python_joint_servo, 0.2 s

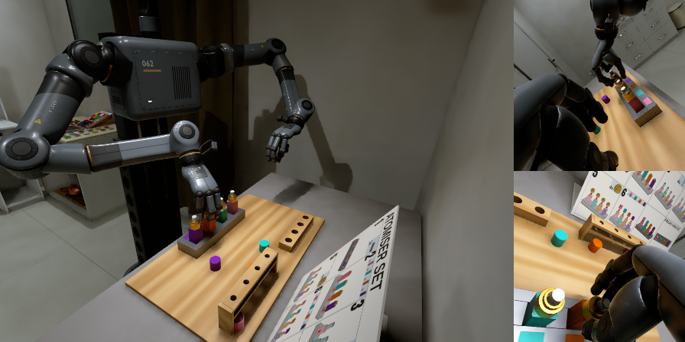R joints 22 47 -64 129 2 -91 90, 443 -107 101, 0 0 -100, 97 -25 0, 30, tips 16 23 124, 26 71 125, 6 70 124, -13 42 58. L joints 79 91 -119 112 -2 39 56, 446 195 182, 5 -33 -94, -12 93 -34, 36, tips 17 -20 123, 26 -73 125, 6 -72 124, -13 -40 67. Torso joints 705. Camera 925 -482 493, -58 70 -40, 76 65 4
right.servo_j([0.381, 0.829, -1.120, 2.245, 0.028, -1.584, 1.566])
right.gripper.move(0.030)
right.move_thumb(0.016, 0.023, 0.124)
right.move_index(0.026, 0.071, 0.125)
right.move_middle(0.006, 0.070, 0.124)
right.move_ring(-0.013, 0.042, 0.058)
left.servo_j([1.377, 1.596, -2.073, 1.950, -0.035, 0.685, 0.981])
left.gripper.move(0.036)
left.move_thumb(0.017, -0.020, 0.123)
left.move_index(0.026, -0.073, 0.125)
left.move_middle(0.006, -0.072, 0.124)
left.move_ring(-0.013, -0.040, 0.067)
torso.move(0.705)

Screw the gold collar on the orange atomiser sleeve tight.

right.gripper.move(0.034)
right.move_thumb(0.016, 0.021, 0.124)
right.move_index(0.025, 0.071, 0.125)
right.move_middle(0.006, 0.072, 0.124)
right.move_ring(-0.013, 0.040, 0.064)
left.gripper.move(0.035)
